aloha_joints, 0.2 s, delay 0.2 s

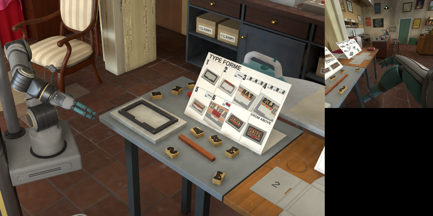R joints 73 -30 -20 118 48 63 -15, 183 -290 314, 74 14 -66, 26 -96 9, 81, tips 13 -10 103, 18 89 104, 3 90 105. Torso joints 480. Base. Camera -11 -1447 1044, 31 78 -53, 93 -37 0
[1.279, -0.515, -0.342, 2.054, 0.833, 1.096, -0.270, 1.00, 0.013, -0.010, 0.103, 0.018, 0.089, 0.104, 0.003, 0.090, 0.105, 0.480, 0.000, 0.000, 0.000]

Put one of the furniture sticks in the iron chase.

[1.280, -0.517, -0.342, 2.055, 0.833, 1.096, -0.269, 1.00, 0.013, -0.010, 0.103, 0.018, 0.089, 0.104, 0.003, 0.090, 0.105, 0.480, 0.019, -0.115, 0.174]
